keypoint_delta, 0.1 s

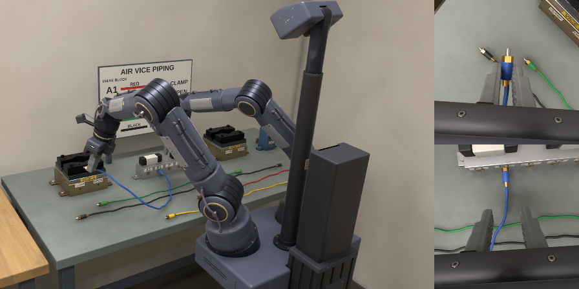R -123 713 1670, -21 93 29, 81 0 59, 32. L -359 685 1420, -33 94 10, 30 1 96, 12. Base. Camera 861, 3 38 93, 100 -7 0

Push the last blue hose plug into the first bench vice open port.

R500500500 L507510529504500500505501525 B500500500
